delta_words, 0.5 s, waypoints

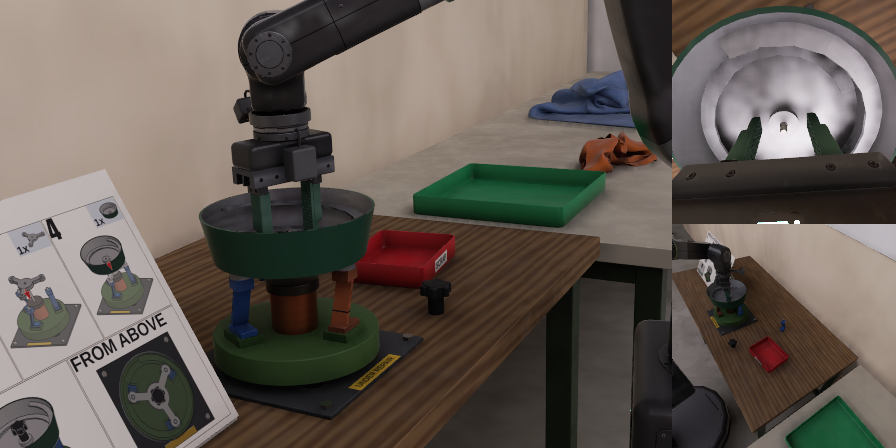R -72 309 1036, 0 100 0, 80 0 60, 54. Base. Camera 465, -2 27 96, 100 6 0

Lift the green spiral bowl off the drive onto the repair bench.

R down 1 tipaway 0 close 54 B500500500
